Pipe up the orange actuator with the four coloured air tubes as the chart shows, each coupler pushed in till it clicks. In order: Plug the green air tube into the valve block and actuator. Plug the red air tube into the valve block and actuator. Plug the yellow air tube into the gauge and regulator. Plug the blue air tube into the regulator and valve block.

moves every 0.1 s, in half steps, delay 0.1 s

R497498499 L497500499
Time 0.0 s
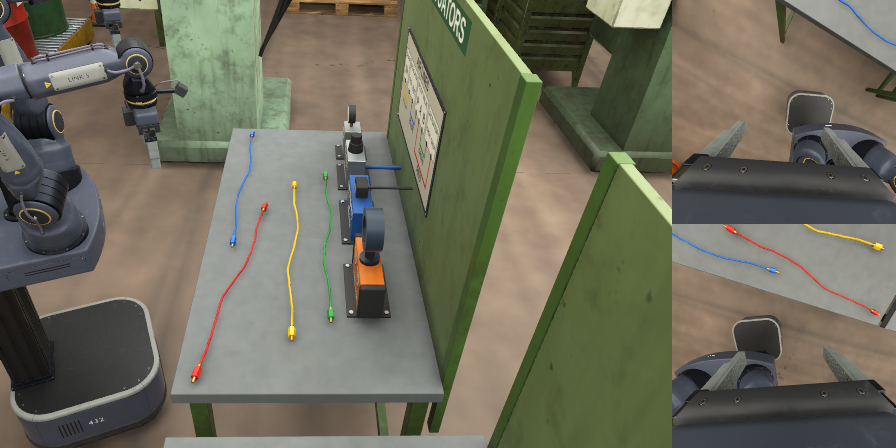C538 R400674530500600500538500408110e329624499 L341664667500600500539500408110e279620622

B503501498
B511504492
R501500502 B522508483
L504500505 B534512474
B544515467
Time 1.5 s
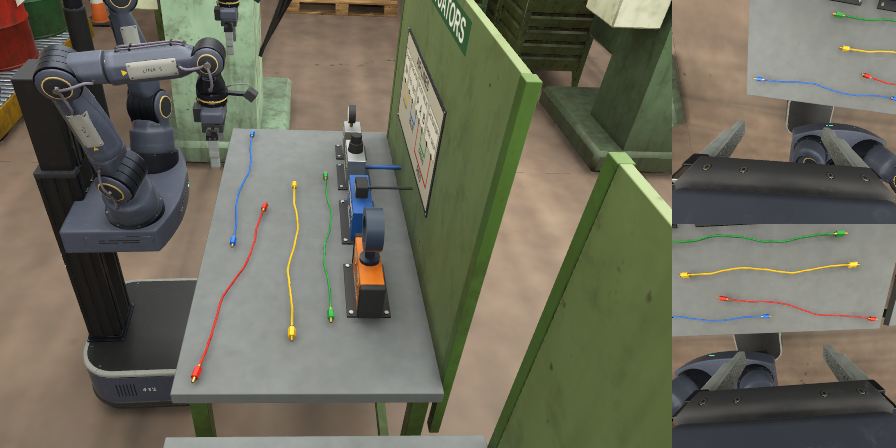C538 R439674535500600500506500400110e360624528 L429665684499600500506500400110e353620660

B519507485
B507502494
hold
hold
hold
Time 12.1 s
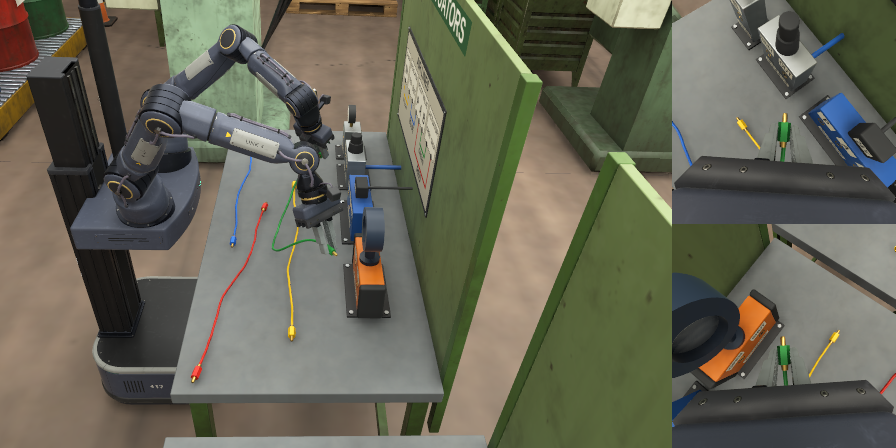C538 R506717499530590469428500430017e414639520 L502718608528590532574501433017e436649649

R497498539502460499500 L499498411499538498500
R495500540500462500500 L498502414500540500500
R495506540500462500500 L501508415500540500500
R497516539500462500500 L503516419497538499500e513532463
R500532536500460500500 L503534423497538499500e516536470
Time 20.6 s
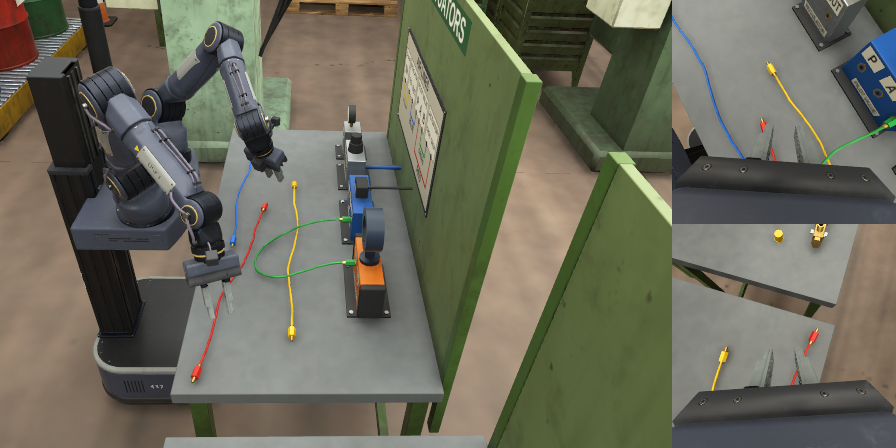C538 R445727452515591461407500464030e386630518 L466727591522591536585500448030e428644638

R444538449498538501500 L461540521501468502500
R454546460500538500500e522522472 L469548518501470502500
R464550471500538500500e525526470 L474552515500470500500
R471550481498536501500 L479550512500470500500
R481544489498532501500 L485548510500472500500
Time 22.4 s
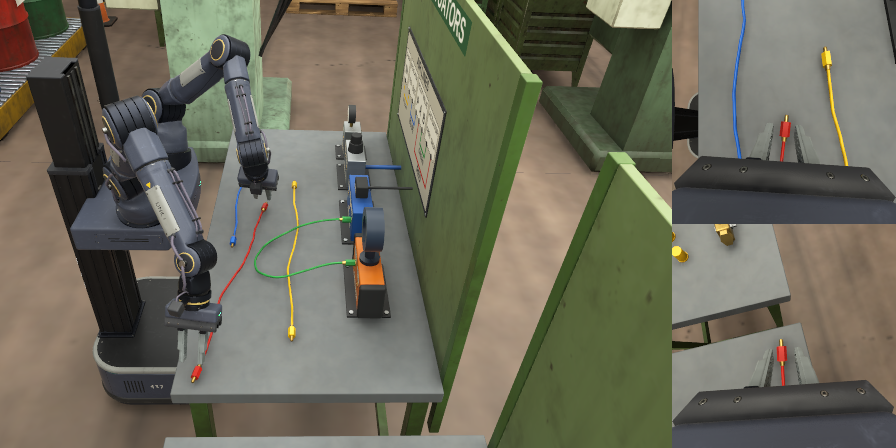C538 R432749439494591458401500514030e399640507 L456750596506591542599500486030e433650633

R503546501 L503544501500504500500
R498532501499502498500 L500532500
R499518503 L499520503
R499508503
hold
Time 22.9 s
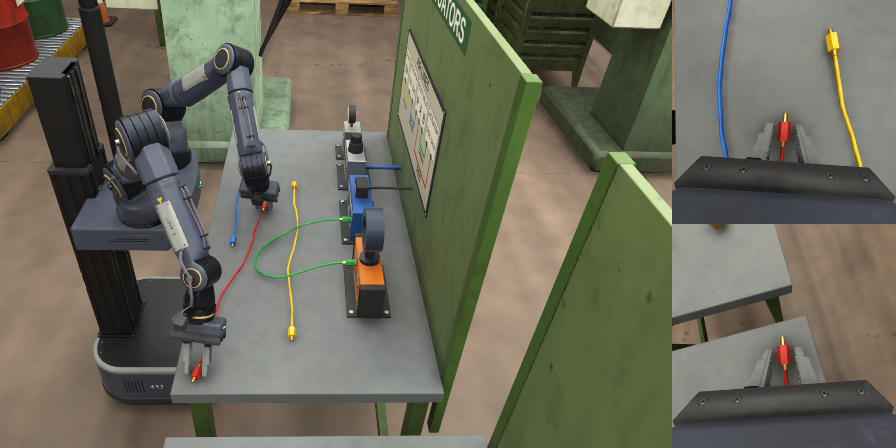C538 R433759439494591458401500516030e405645504 L457759596507591542599500483030e435655630

hold
R498498501500500500470 L498498501499500498470
hold
hold
L498500501
hold
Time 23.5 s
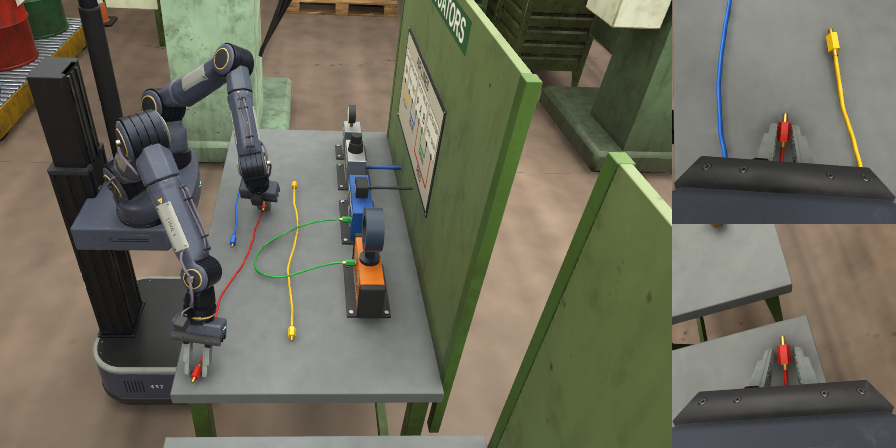C538 R433759439493591458401500516023e406646504 L457759596507591541599499483017e435655630

hold
hold
hold
R498466501500498500500 L498466501500502500500
R499430503500496500500 L498430501e485470525
R503400505500490500500 L501402502500508500500
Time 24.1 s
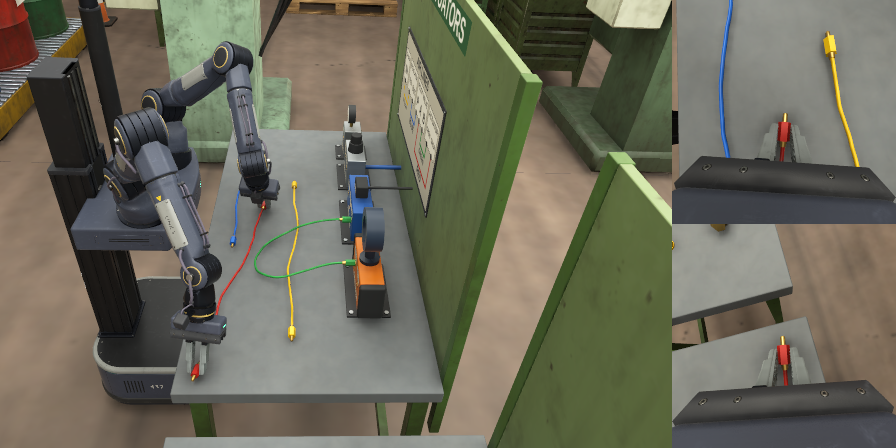C538 R433755439494591458401500515017e404645505 L457755596508591541598500482017e434654630

R509392509500480500500 L506394504500516500500
R518390514500470500500 L513390498500524500500
R526396521500466500500 L518396496500528500500
R539408530500462500500 L524410495500530500500
R546428535500462500500 L530430494500530500500e494488519
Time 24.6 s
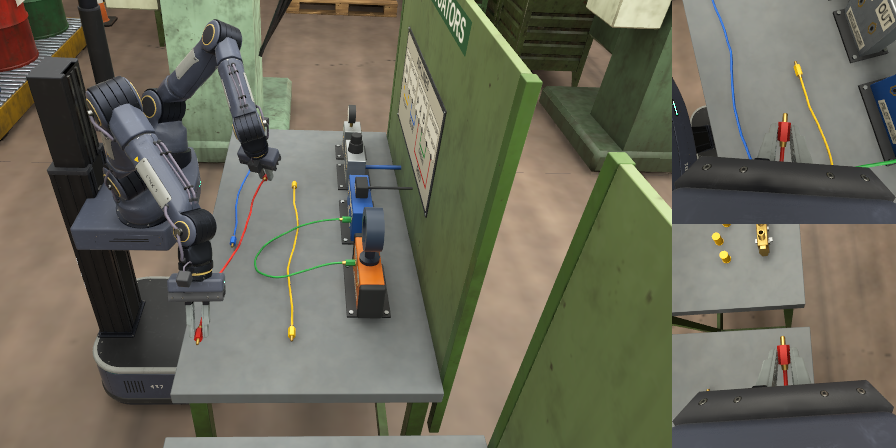C538 R438728443503591458400500492017e391633514 L461728595515591539594500465017e427642639

R557448543500462500500 L537448493502530499500
R565462551500460500500 L543464492502530499500
R569480555500460500500 L544482490500530500500
R572490561500460500500 L548492488500532500500
R573498562500462500500 L548498488500532500500
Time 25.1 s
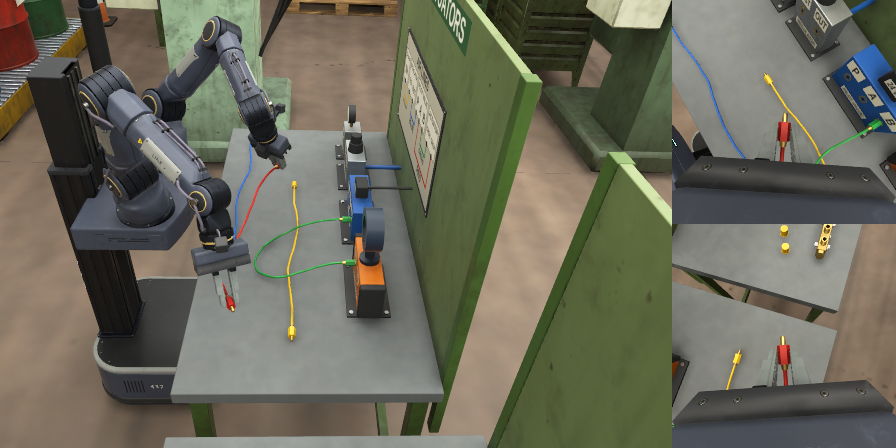C538 R455717455518591462410500457017e386630519 L471717593525591534580500440017e426641642

R572498561499462498500 L548500488499530498500
R575498562501462497500 L548500488497530499500
R575498562502462499500 L546498489498530501500
R572498561500462500500 L546498489500530500500
R574498564500460500500e525516483 L547500486499532498500
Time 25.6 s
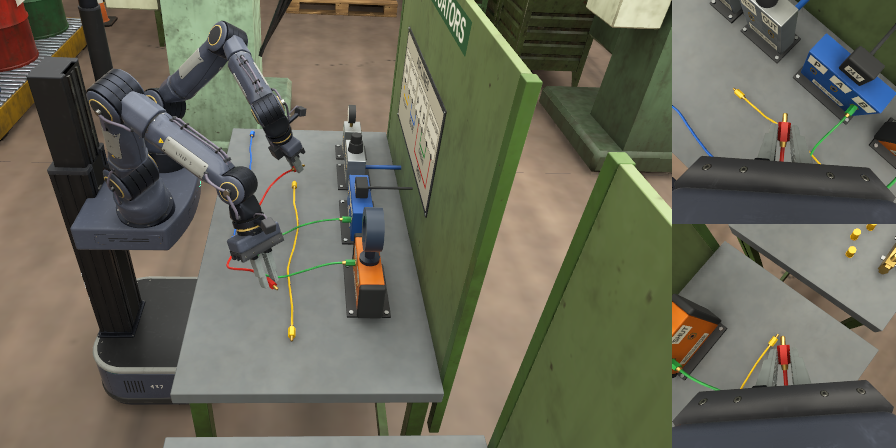C538 R475717470530591470430500429017e391631517 L485717589533591525560500420017e430644642

R574498564500460500500 L547500486499532498500
R569502560500462500500 L546502489500530500500e523524506
R570510561499460498500 L545510487500530500500
R566520557499460498500 L541520489499530498500
R557532552502462499500 L537532489499532498500
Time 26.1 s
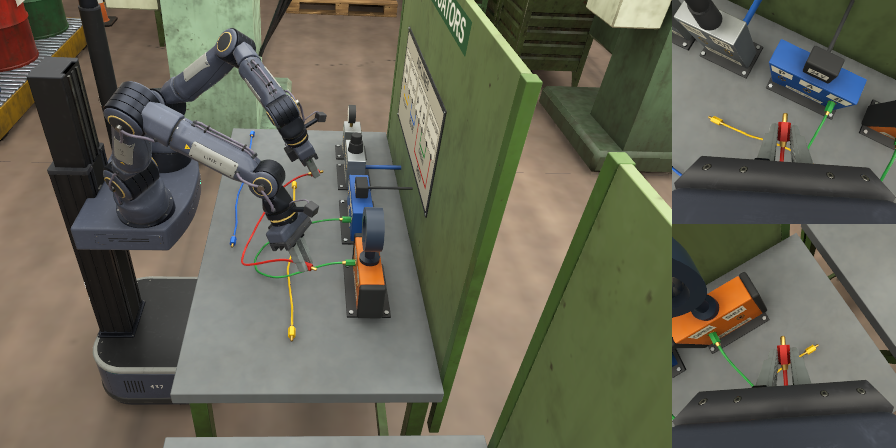C538 R494719486539591483460499408017e399636513 L497719585539591515536500407017e435650643

R551546549502462499500 L533546490500532500500
R544560541500462500500 L528562493498530501500
R535570532499462498500 L523570493498528501500
R531576523499468498500 L522574496500526500500
R528574515500476500500 L523572498499520498500
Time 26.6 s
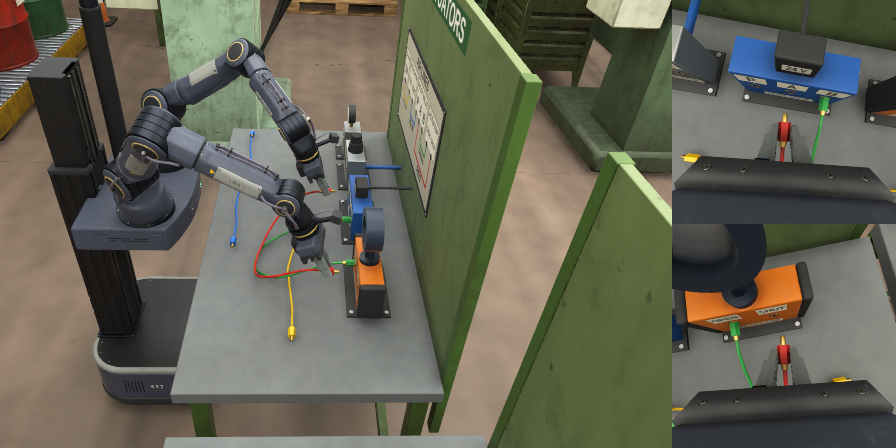C538 R507735497542591497494500400017e410646507 L506735582541591504508500400017e441657644

R525554510500488500500 L521554501499510498500e524540499
R518532505 L517534503e517532498
R508510503 L508512503
L501502502
hold
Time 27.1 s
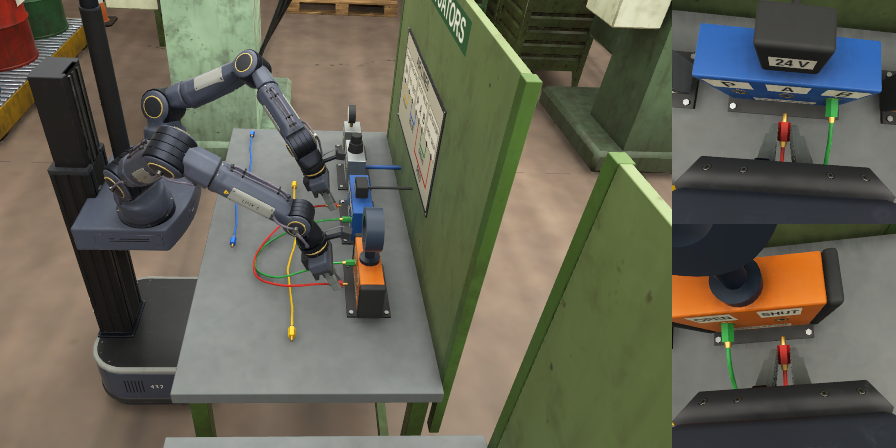C538 R512746498542591501502500400017e418655504 L510745582542591501502500400017e446665644

R499498503
hold
hold
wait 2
R509496500500498500500 L511496504
R521496501500496500500 L524496504
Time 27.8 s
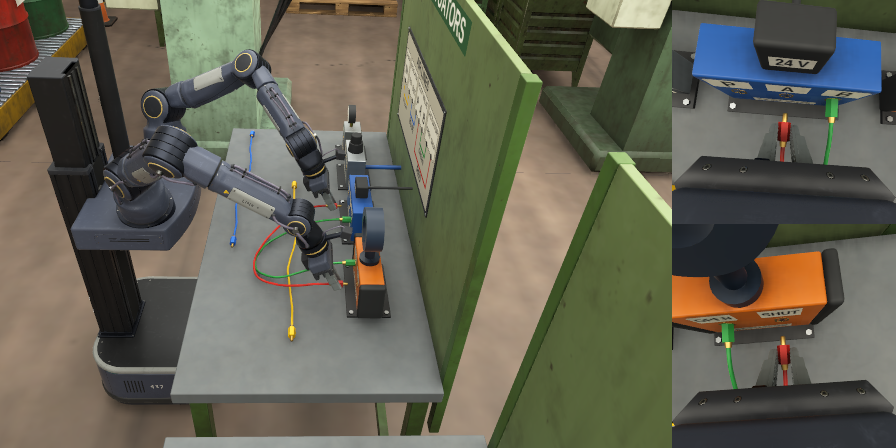C538 R512746498542591501502500400017e418655504 L510745582542591501502500400017e446665644

R525498501 L526498503
R521498503 L521500503
R517496503499500498500 L519498502
R517498503 L517496503
R518498500 L516498501
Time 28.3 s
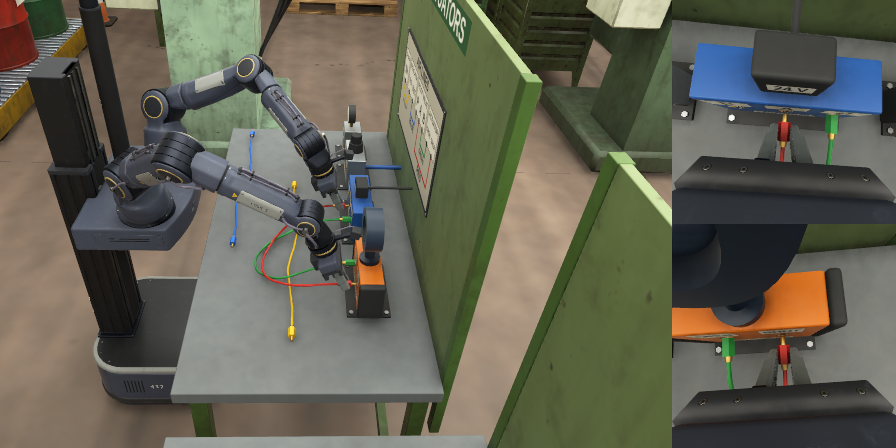C538 R518746498542591502504500400017e422658504 L517745582541591501502500400017e447669642

R517498503 L519498502
R521498503 L523498502
R524498504 L523498502499502498500
R526500503 L528498502
R526500503 L525498501
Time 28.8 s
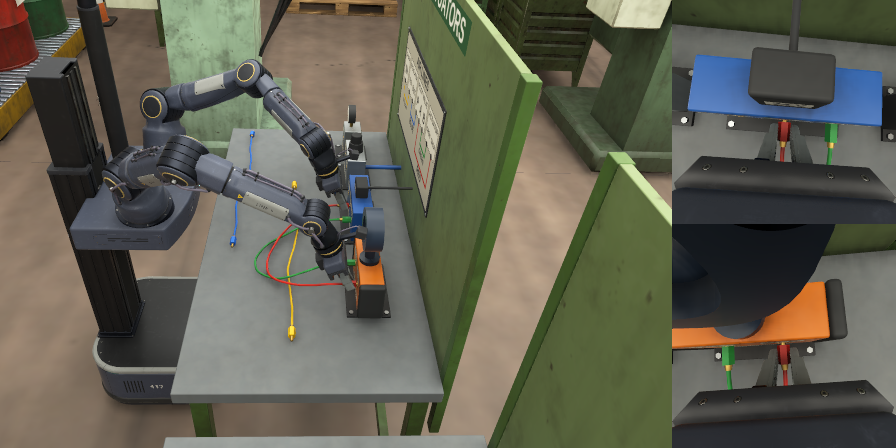C538 R521745498541591501503500400017e425661505 L520745582540592501502501400017e448672640

L523498502
L521498501
R512500503 L514498502
R505500502 L505498502
R499498503e488498490 L498498501
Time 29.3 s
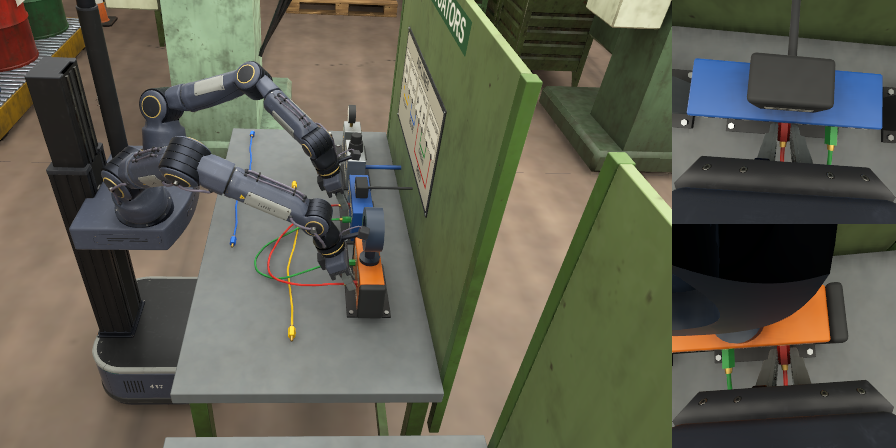C538 R521745498541591501503500400017e426662505 L520745582540592501501501400017e449673640

R493498504 L494498501
R493498504 L492498502
hold
hold
L496496502500500500500 B500500500
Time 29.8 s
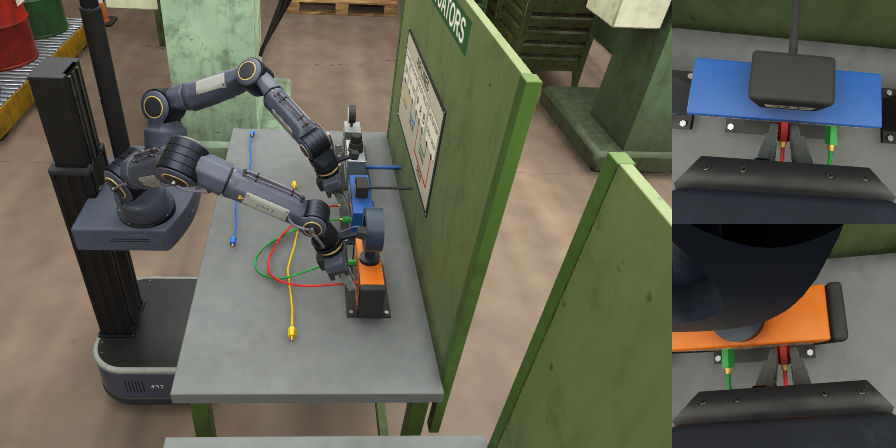C538 R521745498543590501503500400017e424660504 L520745582542591501501500400017e448670641

hold
hold
hold
L496498502
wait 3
R495498503500500500513 L496498502500500500513
hold
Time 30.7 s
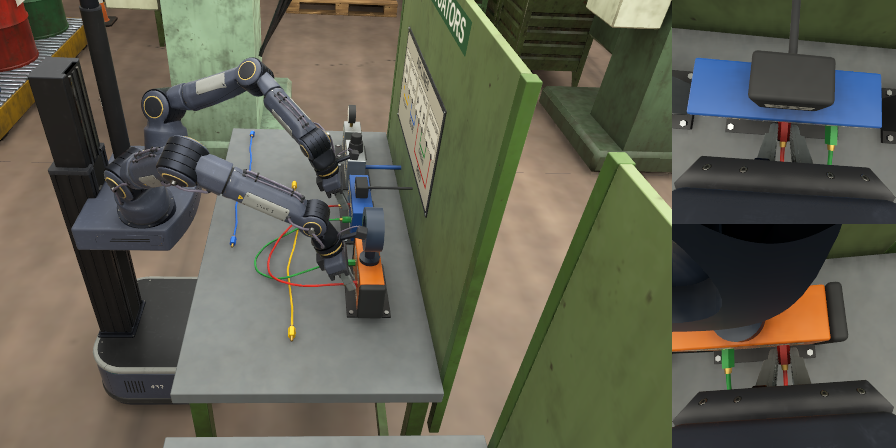C538 R521746498543590501503500400017e424660504 L520745582542591501501500400017e448670641

R495498503501498502500
hold
hold
R489480501 L490480503
R474452502500502500500 L474452502
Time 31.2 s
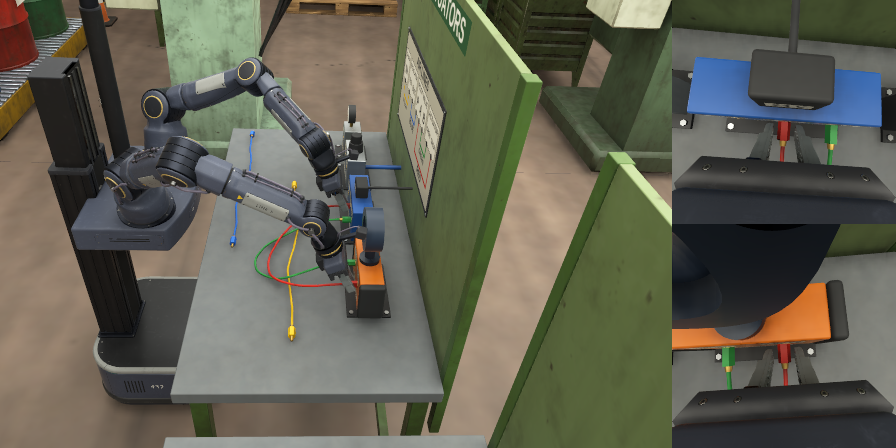C538 R521745498542591502504500400030e424661504 L520745582542591501501500400030e448670641

R461428497499510498500 L461428506500492500500
R455422491500520500500 L453422514500480500500
R458434487500530500500 L458434518500472500500
R464450486500536500500 L465452524500466500500
R472470485500538500500 L469472528501466502500
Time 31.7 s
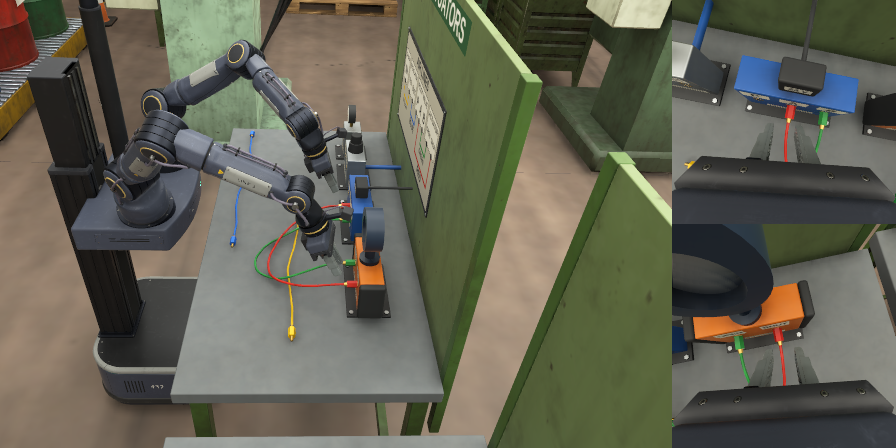C538 R511729496543590494487500401030e414648507 L510728585542591507516500401030e442658643

R475482481501538502500 L472484534500466500500e491486504
R474490479501538502500 L471490536500466500500
R473494476498538501500 L469496542500464500500
R472496474498538501500 L466498545500464500500
R471498472500536500500 L466498548500466500500
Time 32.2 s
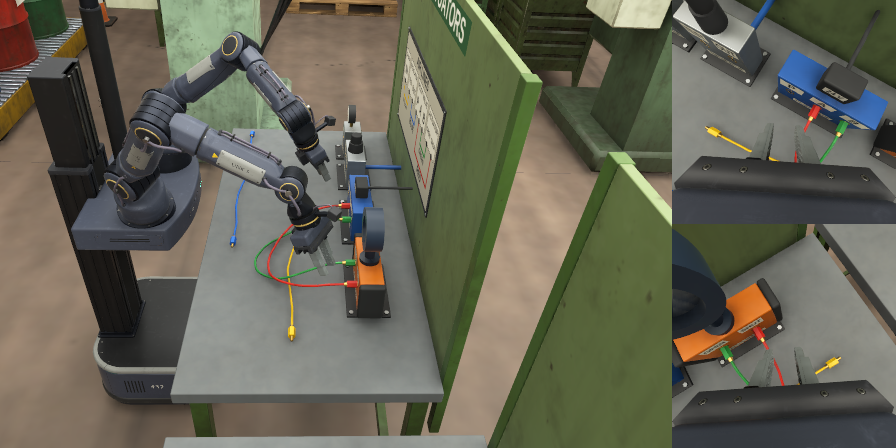C538 R504726490537591480454500411030e411642513 L503725594537591519547500412030e438653645

R470498470500538500500 L465498551500466500500
R470498470500538500500 L465498551500466500500
R468498471500538500500 L463498552501464502500
R468498471500538500500 L464498549501464502500
R469498473498536501500 L466500548500466500500
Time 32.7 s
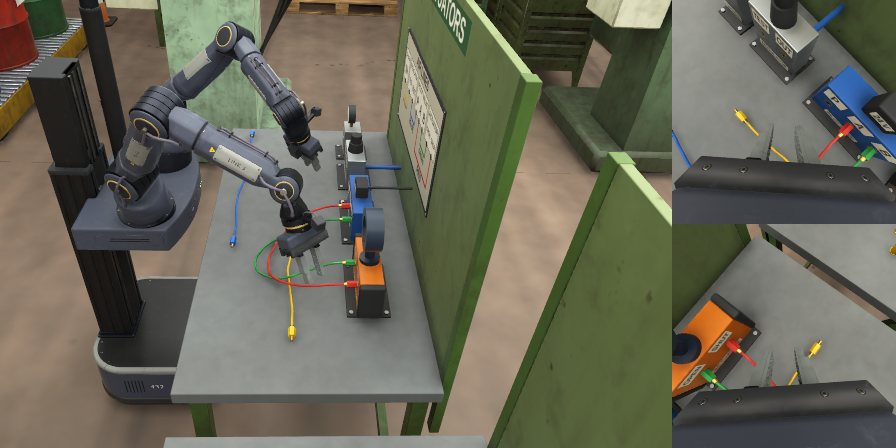C538 R497726482529591469426500432030e411639517 L494725607529591530572500431030e434647649

R469496473498538501500 L465500551500466500500
R469500473500538500500 L464502549500464500500e493490521
R469504473500538500500e507506496 L465504546500464500500
R471512476500538500500 L467512543501466502500
R473520477500538500500 L470520539501466502500
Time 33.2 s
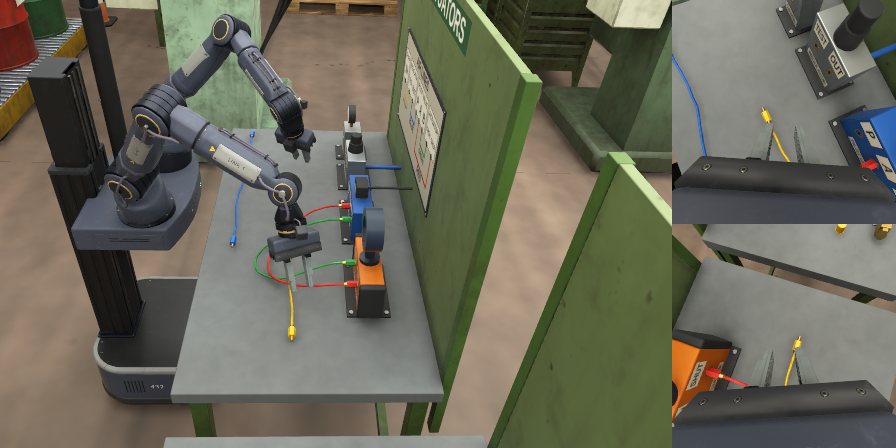C538 R489727474516591461408500462030e412639518 L485726619518591538590500457030e431643654

R478528482500536500500 L474530533500466500500
R480538485498538501500 L476540529500464500500
R481546489498538501500 L478546524500466500500
R485550492500538500500 L482552518500466500500
R487548495500534500500 L486550513500468500500
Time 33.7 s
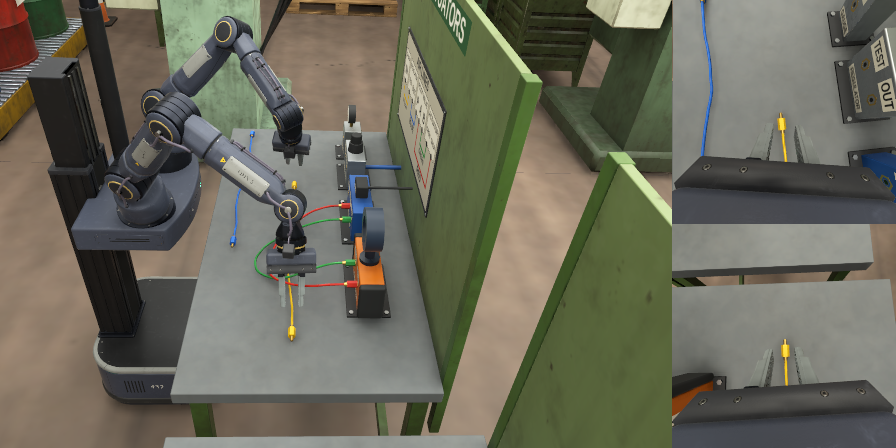C538 R484737470501591458400500496030e418643518 L479736626505591542599500487030e432644655

R490544498500530500500 L491544509500470500500
R494536501500524500500 L494536505500478500500
R496528502500514500500 L495530503500488500500e519520497
R496518502500506500500 L496520502500494500500
R496506502
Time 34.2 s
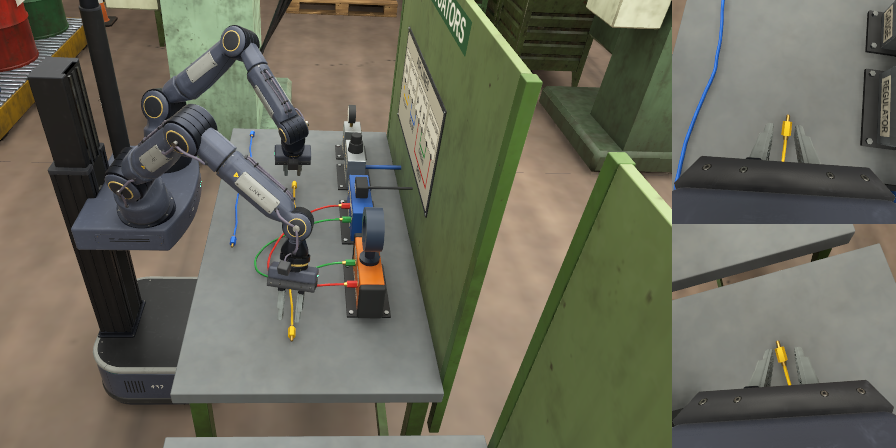C538 R483747469492591459401499517030e426650518 L477747628496590542600500508030e437650653

hold
R499498503499500498500
R499498503
hold
hold
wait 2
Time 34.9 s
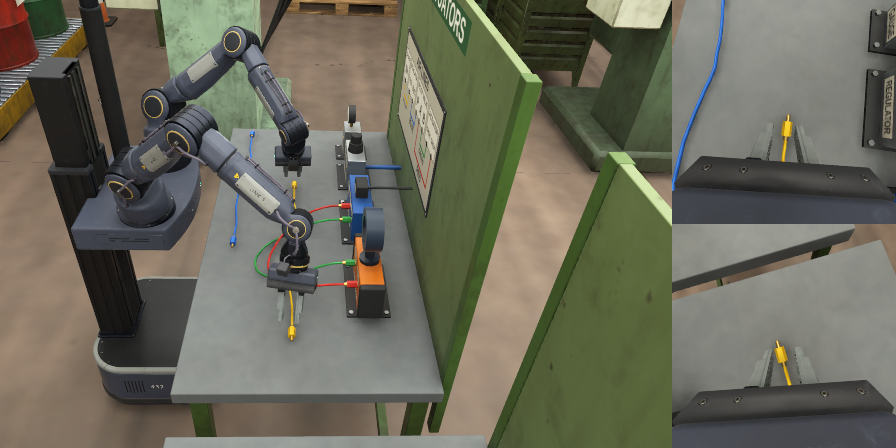C538 R483748469493591459402500518030e427650518 L477747628496591542600500508030e438651653

hold
R501506502500492500500 L499510503500502500500
R504518503500482500500 L502520504499504498500
R505526502500474500500 L504528505499506498500
R508526503500472500500 L507528505499508498500
R504530503500480500500 L504532505
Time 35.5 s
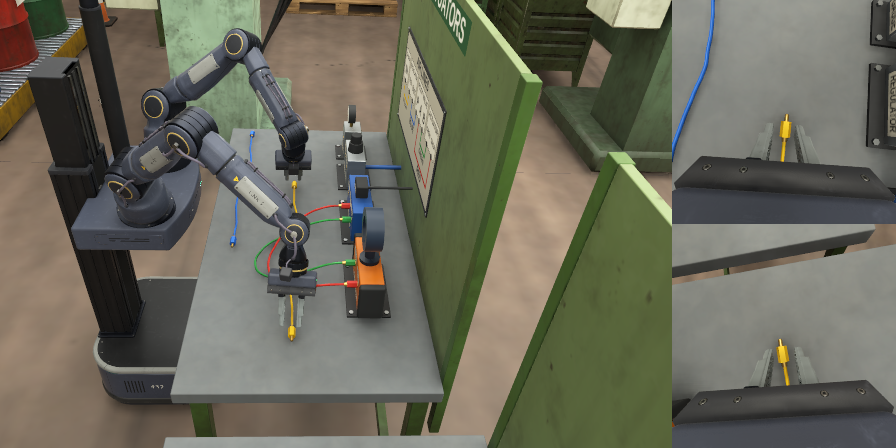C538 R484752469498591458400500504030e427650517 L478752628498591542600500505030e439652652

R501532502500490500500 L501534502
R499524503 L498528501
R499514503 L498518501
hold
R498500501
